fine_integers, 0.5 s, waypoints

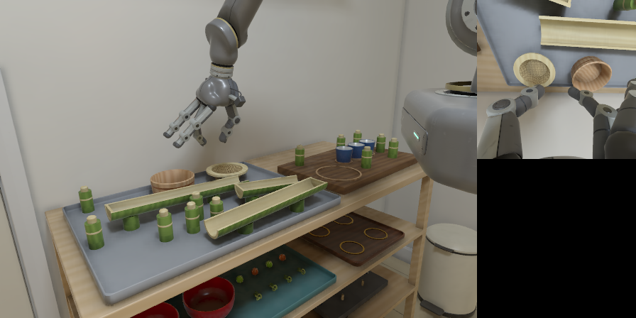R 611 -297 157, 24 -12 -96, 57 82 4, 44, tips 0 -35 176, 30 125 157, 0 33 178, -30 125 157. Base. Camera 240 514 355, 33 -90 -29, -94 -33 -4
61074,-29740,15747,8583,27392,-640,4399,0,-3472,17564,3034,12482,15676,0,3257,17765,-3034,12477,15686,0,0,0

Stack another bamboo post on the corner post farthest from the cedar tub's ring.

75675,-15992,15731,8412,26930,-647,4402,0,-3403,17558,3034,12532,15669,0,3268,17759,-3034,12495,15657,5,-5,-4
